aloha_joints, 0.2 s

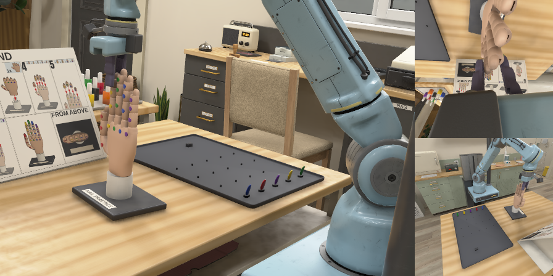R joints -34 32 -32 82 -7 84 140, 590 132 257, 0 1 -100, -27 96 0, 25. Torso joints 502. Base. Camera -269 901 466, 60 -75 -27, -76 -64 10
[-0.590, 0.554, -0.550, 1.438, -0.119, 1.460, 2.449, 0.35, 0.502, 0.000, 0.000, 0.000]

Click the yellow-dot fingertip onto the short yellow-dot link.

[-0.585, 0.554, -0.551, 1.438, -0.119, 1.460, 2.444, 0.35, 0.502, 0.000, 0.000, 0.000]
